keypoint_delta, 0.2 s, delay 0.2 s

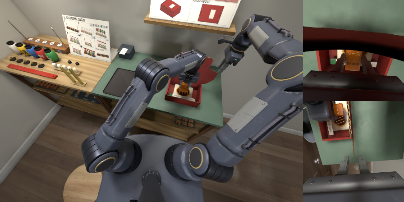R 397 446 470, -7 100 0, 29 3 96, 24. L 222 578 450, 0 100 0, 96 0 -29, 42. Base. Head 5 60. Camera 672, 0 87 50, 100 0 0

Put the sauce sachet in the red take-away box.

R500500500 L509550501496500502505500500 B500500500
